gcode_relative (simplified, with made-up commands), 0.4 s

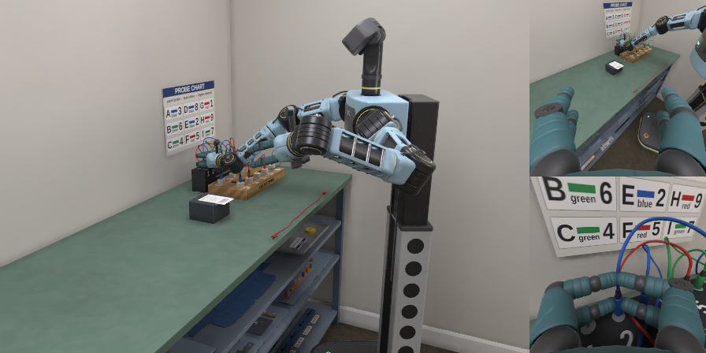R 693 -507 142, 71 -70 -5, -70 -71 -1, 0, tips 19 -5 107, 19 6 107, -19 11 107, -19 -10 108. L 360 462 392, 31 -86 -40, -94 -34 0, 112, tips 19 66 131, 19 -66 131, -19 -66 131, -19 66 131. Base. Camera 377 1643 685, 1 -96 -28, -100 -1 0

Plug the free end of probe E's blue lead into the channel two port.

T1 G91 G1 X-0.7 Y0.5 Z-9.7 A0.0 B0.4 C-0.1 S0.0
